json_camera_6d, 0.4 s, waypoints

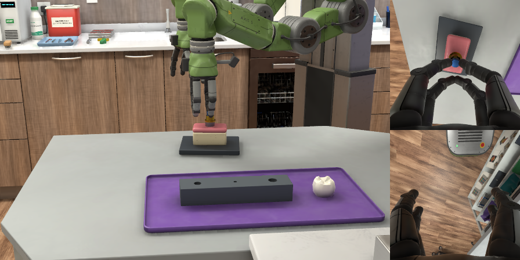R -24 -175 1638, 2 95 31, 46 27 -85, 126, tips 18 -74 147, 18 74 147, -18 74 147, -18 -74 147. L 20 -48 1268, 1 95 31, 11 31 -94, 9, tips 18 13 146, 18 -12 146, -18 -5 145, -18 5 145. Base. Camera 449, -1 -95 -31
{"right": {"position": [-0.024, -0.175, 1.638], "rotation": [0.888, -0.156, 0.433, 0.460, 0.269, -0.846], "gripper": 0.126, "thumb": [0.018, -0.074, 0.147], "index": [0.018, 0.074, 0.147], "middle": [-0.018, 0.074, 0.147], "ring": [-0.018, -0.074, 0.147]}, "left": {"position": [0.020, -0.048, 1.268], "rotation": [0.994, -0.046, 0.102, 0.111, 0.311, -0.944], "gripper": 0.009, "thumb": [0.018, 0.013, 0.146], "index": [0.018, -0.012, 0.146], "middle": [-0.018, -0.005, 0.145], "ring": [-0.018, 0.005, 0.145]}, "base": [0.000, 0.000, 0.000]}

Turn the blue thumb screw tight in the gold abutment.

{"right": {"position": [-0.024, -0.175, 1.638], "rotation": [0.888, -0.157, 0.433, 0.460, 0.269, -0.846], "gripper": 0.126, "thumb": [0.018, -0.074, 0.147], "index": [0.018, 0.074, 0.147], "middle": [-0.018, 0.074, 0.147], "ring": [-0.018, -0.074, 0.147]}, "left": {"position": [0.023, -0.052, 1.280], "rotation": [0.763, 0.191, -0.617, -0.646, 0.250, -0.721], "gripper": 0.000, "thumb": [0.018, -0.009, 0.134], "index": [0.018, 0.020, 0.128], "middle": [-0.018, 0.024, 0.126], "ring": [-0.018, -0.024, 0.126]}, "base": [0.000, 0.000, 0.000]}
